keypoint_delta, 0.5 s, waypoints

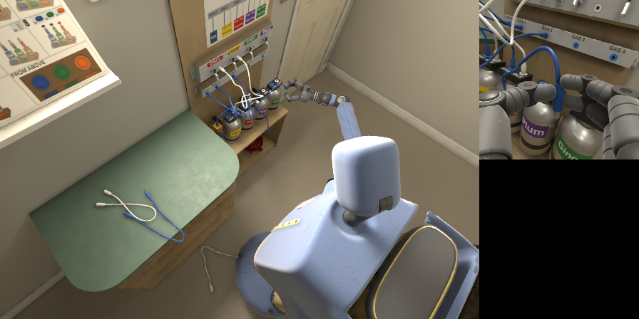R 343 1099 1120, -94 5 35, 33 -20 92, 6, tips 0 -15 157, 15 10 161, -15 15 160. Base. Camera 1950, 4 88 48, 100 -5 0

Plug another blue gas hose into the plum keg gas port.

R422526543495486478487495469t500516491i500485490m500485492 B500500500
